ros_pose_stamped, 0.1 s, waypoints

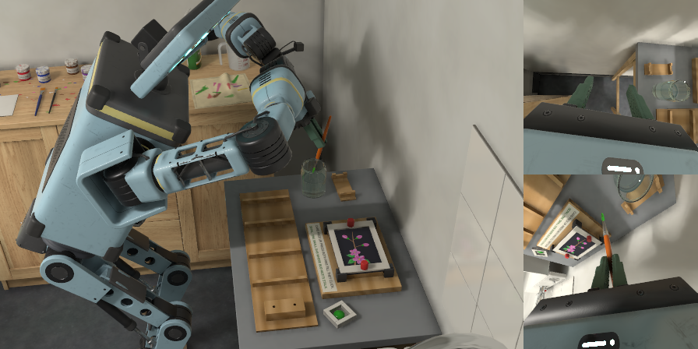R 542 -89 223, 48 -25 -84, 46 89 0, 8. L 535 213 183, 55 -10 -83, -17 -99 0, 60. Base. Camera 284 -1507 1160, 6 81 -58, 99 -10 -4
right_pose: {position: {x: 0.5416, y: -0.0887, z: 0.2229}, orientation: {x: 0.227, y: 0.932, z: -0.066, w: 0.274}}
right_gripper: {position: 0.0080}
left_pose: {position: {x: 0.5353, y: 0.2134, z: 0.1829}, orientation: {x: 0.953, y: -0.081, z: 0.291, w: 0.027}}
left_gripper: {position: 0.0603}
base: {forward: 0.0000, left: 0.0000, turn_left: 0.000}

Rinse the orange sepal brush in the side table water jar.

right_pose: {position: {x: 0.5384, y: -0.0258, z: 0.2178}, orientation: {x: 0.232, y: 0.931, z: -0.064, w: 0.275}}
right_gripper: {position: 0.0005}
left_pose: {position: {x: 0.5359, y: 0.2136, z: 0.1838}, orientation: {x: 0.953, y: -0.081, z: 0.292, w: 0.028}}
base: {forward: -0.0001, left: -0.0001, turn_left: 0.000}
